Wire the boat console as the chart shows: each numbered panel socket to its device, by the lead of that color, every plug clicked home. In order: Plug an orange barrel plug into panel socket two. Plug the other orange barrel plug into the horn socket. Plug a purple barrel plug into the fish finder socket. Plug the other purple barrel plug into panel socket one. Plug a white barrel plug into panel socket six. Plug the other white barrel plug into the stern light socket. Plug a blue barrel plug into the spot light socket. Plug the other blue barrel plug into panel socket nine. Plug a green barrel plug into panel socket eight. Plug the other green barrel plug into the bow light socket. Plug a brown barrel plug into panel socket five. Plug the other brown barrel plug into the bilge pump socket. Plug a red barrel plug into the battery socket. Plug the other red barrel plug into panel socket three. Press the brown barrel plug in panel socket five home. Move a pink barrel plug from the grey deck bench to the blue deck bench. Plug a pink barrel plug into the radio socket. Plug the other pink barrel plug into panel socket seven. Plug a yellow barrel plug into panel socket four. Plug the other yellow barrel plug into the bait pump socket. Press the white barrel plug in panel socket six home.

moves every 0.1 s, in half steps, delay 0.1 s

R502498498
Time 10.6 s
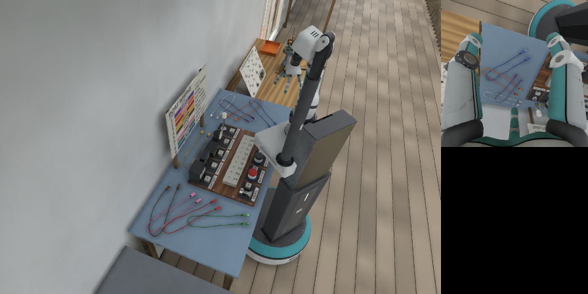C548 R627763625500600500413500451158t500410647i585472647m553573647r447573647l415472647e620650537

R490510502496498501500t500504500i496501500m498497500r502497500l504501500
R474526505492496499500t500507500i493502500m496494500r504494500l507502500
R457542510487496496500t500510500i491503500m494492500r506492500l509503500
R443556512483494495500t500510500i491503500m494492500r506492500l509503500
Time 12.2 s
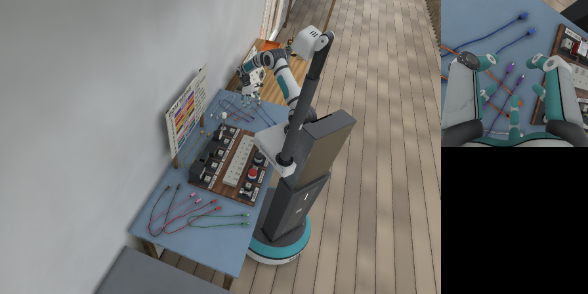C548 R571819635537587468420513442075t500447647i540487647m525534647r475534647l460487647e582698586

R466534504503498495500t500511500i494502500m497495500r503495500l506502500
R486514503t500511499i495502499m497496499r503496499l505502499
Rt500511499
Rt500506500
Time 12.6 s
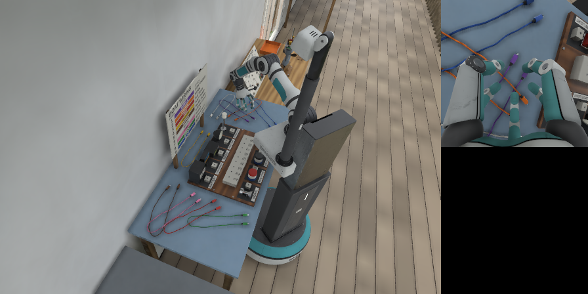C548 R566824636540587470421516441058t500460647i533489647m521529647r479529647l467489647e579704586

Rt500505500
Rt500503499i494502498m496495498r504495498l506502498
Rt500509496i485505494m491487494r509487494l515505494
R504496499t500500501i501500501m501501501r499501501l499500501
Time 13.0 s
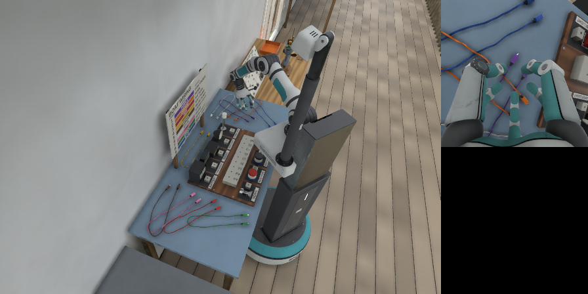C548 R566824636540587470421516441042t500468645i526491644m516523644r484523644l474491644e579704586

hold
Rt500496502
hold
hold
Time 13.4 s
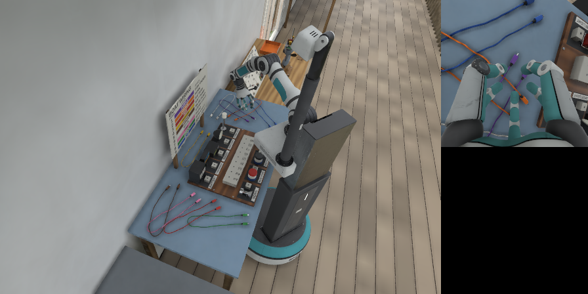C548 R566824636539587470421516441051t500466647i531490647m520527647r480527647l469490647e579703586

R502500498
R502510498e498516502
R504526499e500534502
R504540499e500546502
R502544500e498548502
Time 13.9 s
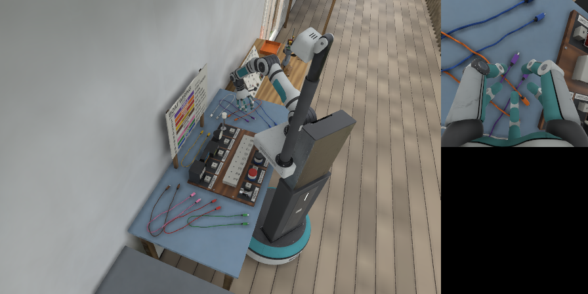C548 R566828636540587470421516441052t500466647i532490647m520527647r480527647l468490647e579709586

R502540498e498546502
R502530498e500536500
R502512500
hold
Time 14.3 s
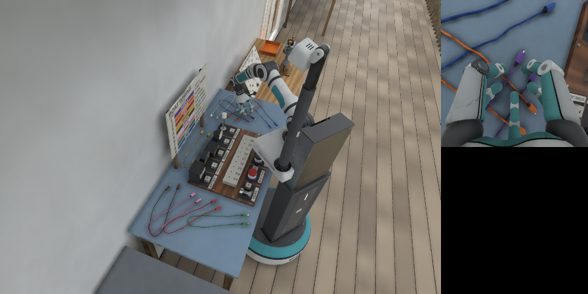C548 R566836636540587470421516441052t500466647i532490647m520527647r480527647l468490647e579716586

hold
hold
hold
R509500494t500502500i498500500m499499500r501499500l502500500
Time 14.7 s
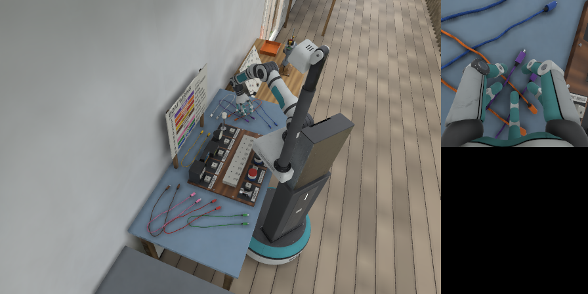C548 R566836636539587470421516441052t500466647i532490647m520527647r480527647l468490647e579716586

R515500491t500505500i495501500m497496500r503496500l505501500
R517498491498502500500t500508500i492503500m495493500r505493500l508503500
R517500491t500510500i495502500m494491500r506491500l505502500
R519500492t500505500i495502500m497495500r503495500l505502500
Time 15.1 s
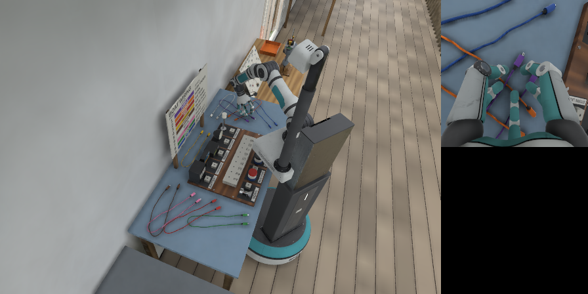C548 R568836635539587469420515442043t500471647i528491647m517524647r483524647l472491647e580715586

R519500490t500501499i498501499m499498499r501498499l502501499
R517500491t500508496i486504494m492490494r508490494l514504494
R517500491t500502500i498500500m499499500r501499500l502500500
R517500491500502500500t500502500i496501499m497497499r503497499l504501499
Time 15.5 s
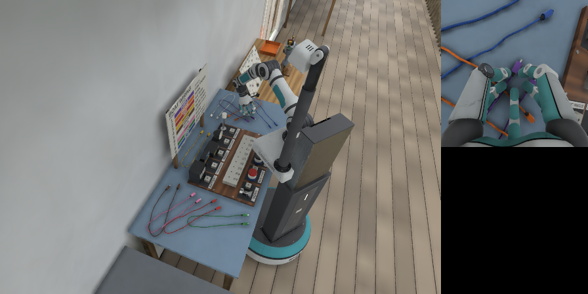C548 R572837633539587469420515442022t500480645i518494644m511515644r489515644l482494644e582712586

R517500491t500512494i484505490m490486490r510486490l516505490
R517502491500500500500t500501500i498501500m499498500r501498500l502501500
R517502493t500496503i506498504m504506504r496506504l494498504
R513508494
